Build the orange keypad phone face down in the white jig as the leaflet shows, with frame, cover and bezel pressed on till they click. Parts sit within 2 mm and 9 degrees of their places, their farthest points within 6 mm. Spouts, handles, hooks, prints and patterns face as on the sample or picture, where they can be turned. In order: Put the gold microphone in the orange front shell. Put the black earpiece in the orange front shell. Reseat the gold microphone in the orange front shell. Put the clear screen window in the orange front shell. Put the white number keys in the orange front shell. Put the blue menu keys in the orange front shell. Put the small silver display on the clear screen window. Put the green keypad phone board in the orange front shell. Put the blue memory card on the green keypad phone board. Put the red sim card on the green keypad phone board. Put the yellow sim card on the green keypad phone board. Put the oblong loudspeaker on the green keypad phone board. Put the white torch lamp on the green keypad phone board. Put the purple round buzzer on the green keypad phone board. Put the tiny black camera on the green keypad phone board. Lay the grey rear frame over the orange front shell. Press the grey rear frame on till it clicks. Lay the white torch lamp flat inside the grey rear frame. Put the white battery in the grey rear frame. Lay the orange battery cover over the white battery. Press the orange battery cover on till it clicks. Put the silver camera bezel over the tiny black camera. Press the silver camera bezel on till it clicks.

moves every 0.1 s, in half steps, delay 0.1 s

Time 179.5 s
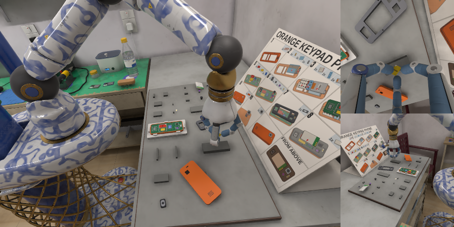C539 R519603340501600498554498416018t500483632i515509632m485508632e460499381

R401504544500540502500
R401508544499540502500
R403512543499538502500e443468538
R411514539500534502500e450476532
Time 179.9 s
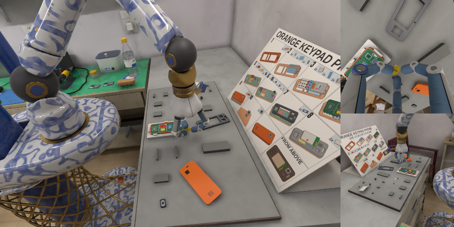C539 R497604349501600498527498404018t500483632i515509632m485508632e447490389

R422516535500530502500
R439516529500524502500
R454514521500518502500
R468510514500512502500
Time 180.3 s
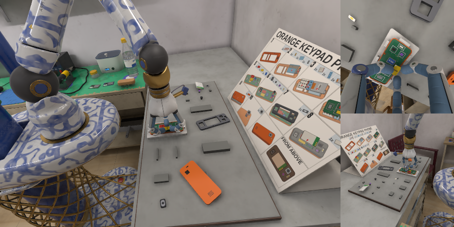C539 R484607355501600498510498401018t500483632i515509632m485508632e440487392

R481508508500508502500
R491504504
R498502500
Rt500502499
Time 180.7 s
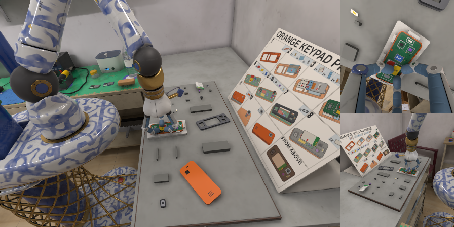C539 R480609357500600498505498400018t500483632i515509632m485508632e438486393

hold
hold
R502500500500502500500t500501499
hold
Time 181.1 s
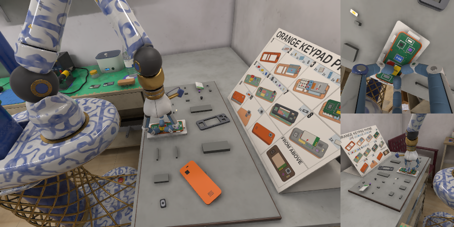C539 R480609357500600498504498400018t500483632i515509632m485509632e438486393

R501502498
R500502498
hold
hold
R500500500
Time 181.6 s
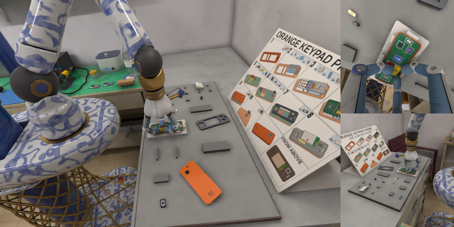C539 R481609357500600498504498400018t500483632i515509632m485509632e439486393

hold
hold
hold
R500498500
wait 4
R500502500
hold
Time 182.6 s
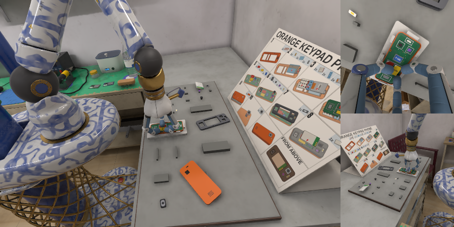C539 R481609357500600498504498400018t500483632i515509632m485509632e439486393

R500500500
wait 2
Ri499499500
Rm501500500
Rt500499500i501500500m499500500
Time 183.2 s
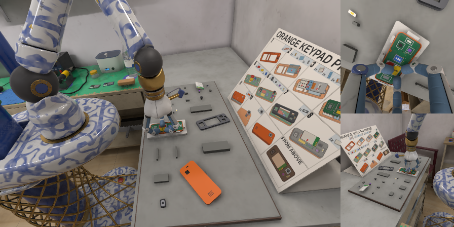C539 R481610357500600498504498400018t500483631i515509632m485509632e439486393

Ri501501500m499501500
R500498500
R500496500t500498500m499501500
R500494500t500498501
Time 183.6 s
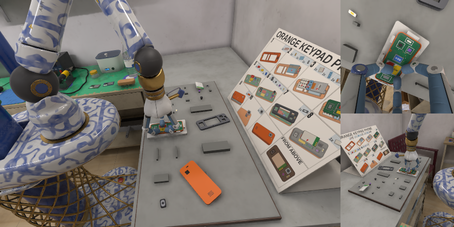C539 R481609357500600498504498400021t500482632i516510632m484509632e438486393

R500494500i501500500m499500501
R500492500
hold
R500496500
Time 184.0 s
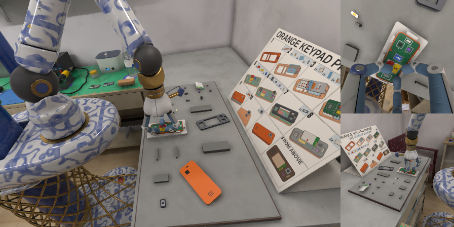C539 R481608357500600498504498400023t500480632i517510632m483510633e437486393

hold
hold
hold
R500498492498498500500t500502500i498499500m502499499
R500494484498494499500t500504498i495497497m505497497
